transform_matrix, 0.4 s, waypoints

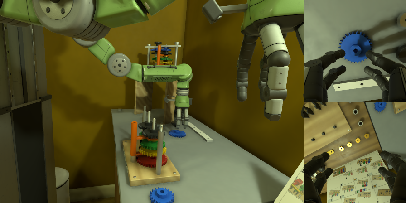R 485 -305 298, 9 -2 -100, 21 98 0, 100, tips 18 -58 146, 18 58 146, -18 58 146, -18 -58 146. L 482 306 56, 3 0 -100, 1 100 0, 39, tips 18 28 147, 18 -28 147, -18 -27 146, -18 27 147. Base. Camera 320 -546 335, 1 98 -20, 100 0 5
right matrix: -0.974 0.207 0.088 0.485 0.206 0.978 -0.019 -0.305 -0.091 -0.001 -0.996 0.298; gripper: 0.100; thumb: 0.018 -0.058 0.146; index: 0.018 0.058 0.146; middle: -0.018 0.058 0.146; ring: -0.018 -0.058 0.146
left matrix: -1.000 0.010 0.027 0.482 0.010 1.000 -0.004 0.306 -0.027 -0.003 -1.000 0.056; gripper: 0.039; thumb: 0.018 0.028 0.147; index: 0.018 -0.028 0.147; middle: -0.018 -0.027 0.146; ring: -0.018 0.027 0.147
base: 0.000 0.000 0.000

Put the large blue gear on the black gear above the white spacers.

right matrix: -0.974 0.207 0.088 0.485 0.206 0.978 -0.018 -0.305 -0.090 0.000 -0.996 0.298; index: 0.018 0.058 0.147; middle: -0.018 0.058 0.147; ring: -0.018 -0.057 0.147
left matrix: -0.999 0.011 0.030 0.488 0.010 1.000 -0.003 0.306 -0.030 -0.002 -1.000 0.024; thumb: 0.018 0.027 0.147; ring: -0.018 0.026 0.147
